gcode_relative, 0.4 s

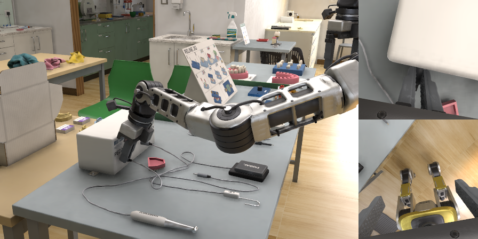R 278 -23 301, 0 0 -100, 0 -100 0, 110. L 524 553 49, 30 22 -93, 57 -82 -1, 9. Camera -377 976 494, 79 -53 -32, -55 -83 1

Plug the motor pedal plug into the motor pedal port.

T1 G91 G1 X-0.8 Y-0.5 Z0.0
T2 G91 G1 X-0.7 Y1.0 Z-0.3 A-0.2 B-0.2 C0.1 S26.1
